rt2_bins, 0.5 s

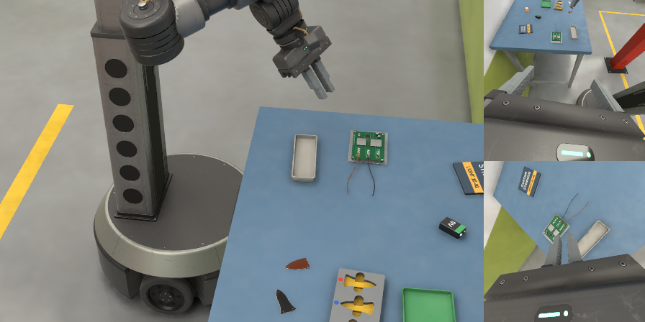R 454 -487 185, 52 -7 -85, -56 -78 -28, 13. L 519 71 287, -4 -84 -55, -98 13 -12, 110. Camera 512 -1855 1102, -13 77 -63, 99 15 -1

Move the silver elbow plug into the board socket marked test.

0 147 134 118 129 141 95 226 128 128 128 128 128 128 0
